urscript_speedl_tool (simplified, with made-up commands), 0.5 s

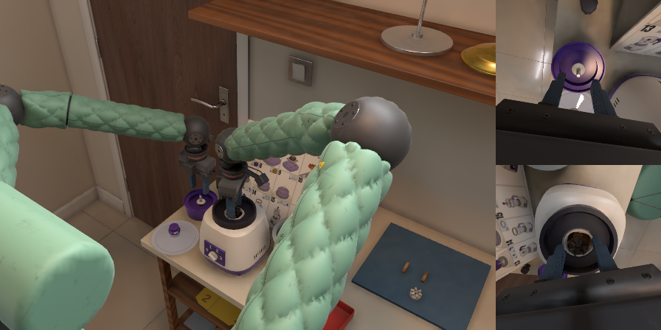R -37 866 936, 0 100 0, -28 0 -96, 46. L -151 939 1110, 0 100 0, 81 0 -59, 42. Base. Camera 1039, 0 61 79, 100 0 0

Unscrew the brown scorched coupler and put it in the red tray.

right: speedl(in_tool([0.000, -0.001, 0.000, 0.00, 0.00, 0.01]), a=5)
right: rq_move(241)
left: speedl(in_tool([0.001, 0.001, 0.000, 0.00, 0.00, 0.00]), a=5)
left: rq_move(157)
set_base([0.000, 0.000, 0.000])
